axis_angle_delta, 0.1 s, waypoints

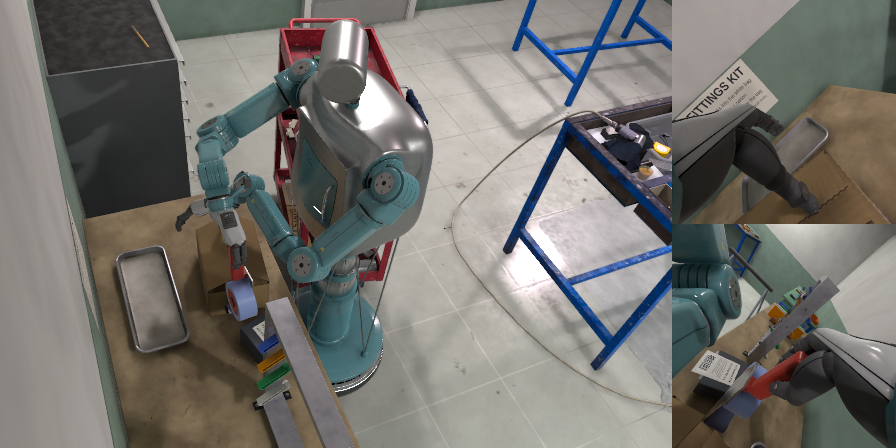R 422 139 314, 1 12 -99, 8 99 12, 16, tips 14 32 124, 22 61 126, 5 63 125. L 434 -114 184, 16 -12 -98, -95 24 -18, 96, tips 16 16 122, 21 -104 125, 4 -106 125. Base. Camera 775 1049 1526, -39 -55 -73, -87 47 11

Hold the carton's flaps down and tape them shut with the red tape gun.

right position: 0.0 0.0 0.1; rotation: -0.88 -0.33 0.35 0.5; gripper: 0.1; thumb: 0.6 3.5 -1.7; index: -0.2 -2.7 -1.3; middle: 0.0 -1.3 -0.6
left position: 0.5 -0.4 3.1; rotation: -0.25 -0.97 0.00 2.9; thumb: 0.0 0.3 -0.1; index: 0.0 -0.2 0.0; middle: 0.0 0.0 0.1
base: 0.0 0.0 0.0
